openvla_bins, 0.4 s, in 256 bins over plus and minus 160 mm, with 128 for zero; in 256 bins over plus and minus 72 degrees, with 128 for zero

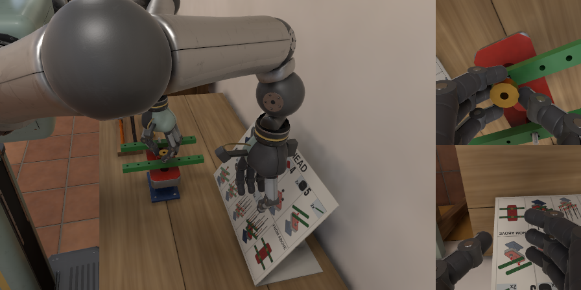R 79 103 648, -9 80 60, -30 -59 75, 34, tips 0 -26 145, 23 25 147, 0 26 147, -23 25 147. L -158 19 913, 0 81 58, -98 -12 17, 22, tips 0 17 144, 23 -10 144, 0 -23 147, -23 -11 144. Base. Camera 746, 8 -80 -59

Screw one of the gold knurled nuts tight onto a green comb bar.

128 128 128 128 128 128 69 128 128 128 128 128 128 128 128 128 128 128 128 126 135 133 128 128 128 16 128 128 128 128 128 128 128 128 128 128 128 128 128 128 128
